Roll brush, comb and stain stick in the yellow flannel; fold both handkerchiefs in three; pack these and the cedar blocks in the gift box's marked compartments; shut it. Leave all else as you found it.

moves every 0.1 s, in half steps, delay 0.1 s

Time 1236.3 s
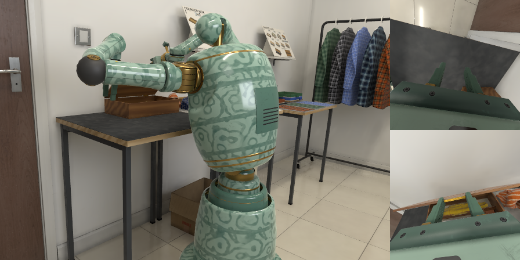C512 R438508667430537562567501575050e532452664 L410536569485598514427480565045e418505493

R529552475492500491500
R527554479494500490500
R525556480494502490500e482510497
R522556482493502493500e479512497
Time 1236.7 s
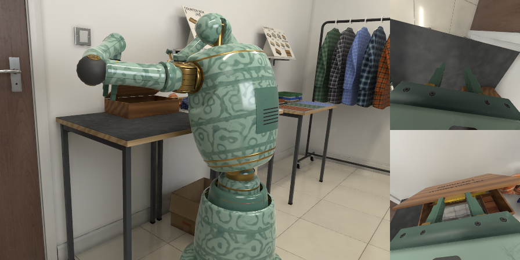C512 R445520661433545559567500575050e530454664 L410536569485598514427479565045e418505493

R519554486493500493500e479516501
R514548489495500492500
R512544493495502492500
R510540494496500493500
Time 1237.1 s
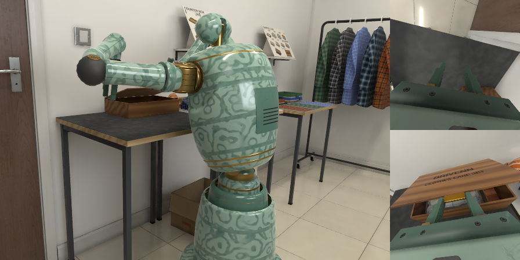C512 R448532657436551557567501574050e525458664 L410536569485598514427479565045e418505493

R508536495497500495500
R507532496497502495500
R505528497497502495500
R504522500497500495500
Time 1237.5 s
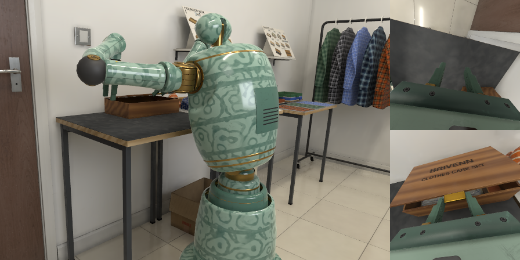C512 R450540656438556555567501574050e522462666 L410536569485598514427480565045e418505493

R504518500
R503510501
hold
hold
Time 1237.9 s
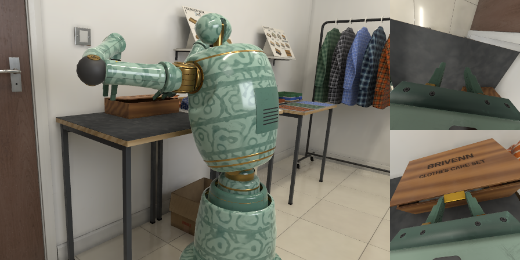C512 R450544656439558554567500575050e520464666 L410536569485598514427480565045e418505493

hold
R503500501
R503504501499502498500
R503506501
R503506501
R503506501499500498500
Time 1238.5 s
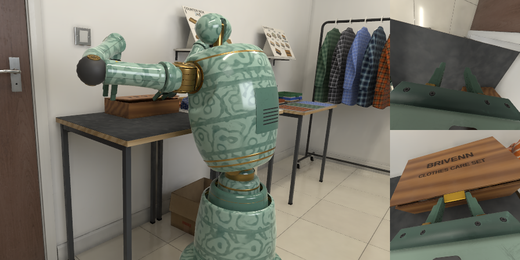C512 R450545656439558554567501574050e519465667 L410536569485598514427480565045e418505493

R503506501
R503506501
R501504502
R501504502499502498500
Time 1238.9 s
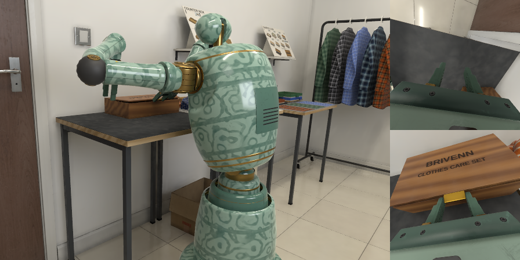C512 R450547656440559554567501575050e519466667 L410536569485598514427480565045e418505493

R501504502
R501504502
R501504502e496498493
R503504501499500498500
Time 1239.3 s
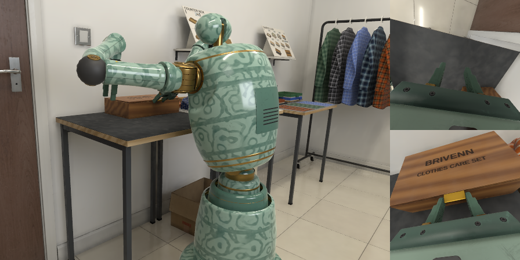C512 R450548656440560553567501574050e518467667 L410536569485598514427479565045e418505493

R503502501
R501504502
R502498499500500500500
hold
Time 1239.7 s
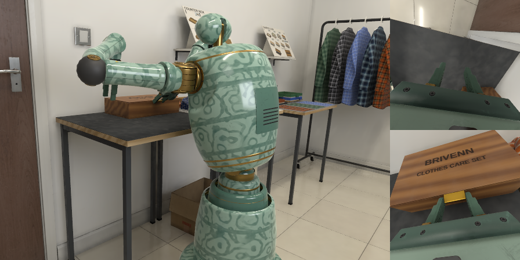C512 R450549656440560553567501574050e518467667 L410536569485598514427479565045e418505493

hold
hold
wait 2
R501500502499500498530
hold
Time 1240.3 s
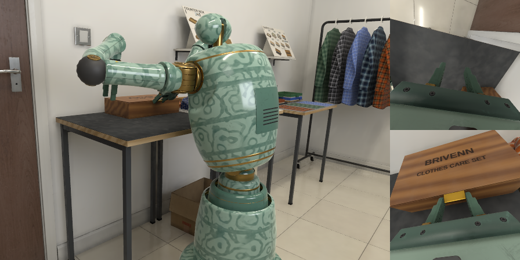C512 R450549656440560553567501574050e518466667 L410536569485598514427480565045e418505493

hold
R502498499
hold
hold
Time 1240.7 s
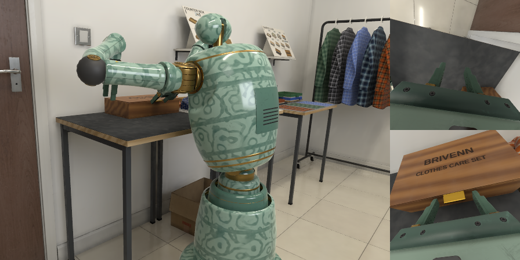C512 R450549656441561553567501574080e518467667 L410536569485598514427480565045e418505493

hold
R506494494
R512484485
R520474476
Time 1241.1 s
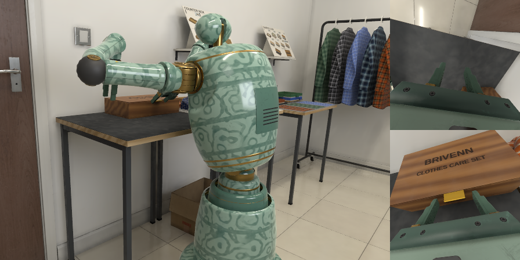C512 R451548655441561553567501574080e519466667 L410536569485598514427480565045e418505493

R529466467
R533460465
R533456470
R532452475
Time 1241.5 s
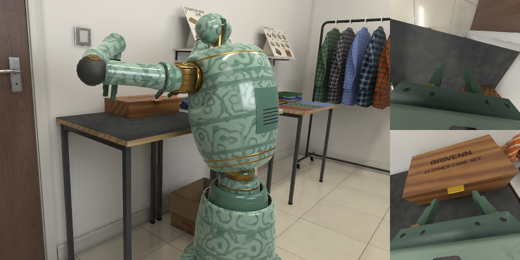C512 R458540648441561553567501575080e522460664 L410536569485598514427480565045e418505493

R530450481502502499500
R528454485
R523460488500500500500
R517468494e526490507
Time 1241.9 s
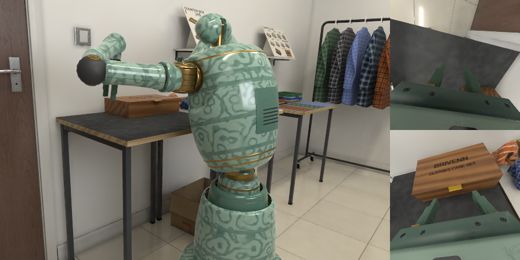C512 R464530644441561553567500574080e529454662 L410536569485598514427480565045e418505493

R514476496e516498511
R508486497e507502507
R503494498
hold
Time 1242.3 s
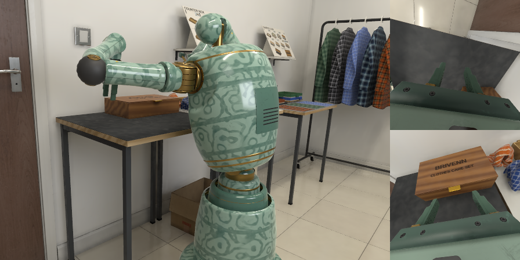C512 R466526643441561553567500574080e533452664 L410536569485598514427479565045e418505493

hold
hold
hold
hold
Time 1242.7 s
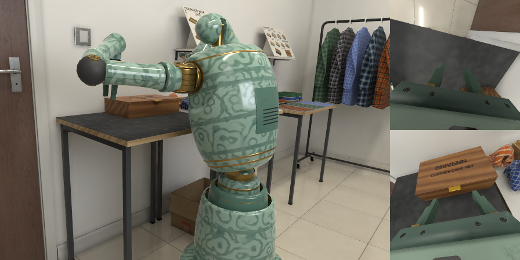C512 R466526643441561553567500574080e533452664 L410536569485598514427479565045e418505493

hold
hold
hold
hold
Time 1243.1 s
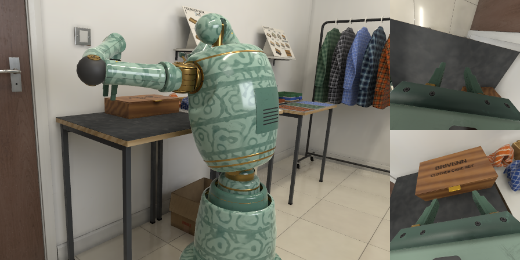C512 R466526643441561553567500574080e533452664 L410536569485598514427479565045e418505493

done
